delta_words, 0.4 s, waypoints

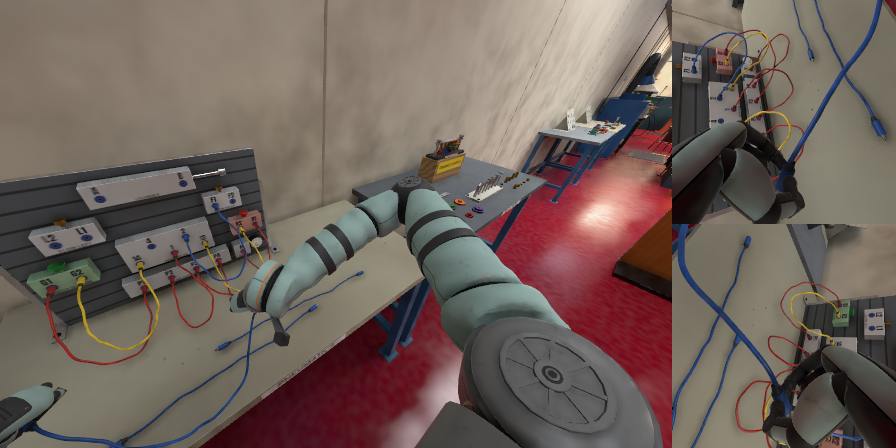R -159 458 319, 10 84 53, -99 12 0, 3, tips 15 27 90, 15 48 92, 5 38 53. L -441 460 105, -54 84 0, -20 -13 -97, 3, tips 15 -28 90, 15 -49 91, 5 -38 53. Base. Head -38 31. Camera 637, 3 57 82, 100 -5 0

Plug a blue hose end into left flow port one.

R left 23 up 62 away 14 tipnear 1 ccw 19 tipright 3 close 3t501507497i501494496m500501500 L right 17 up 62 away 45 tipnear 3 cw 22 tipright 1 close 3t500493497i501507496m500501501 B499501500
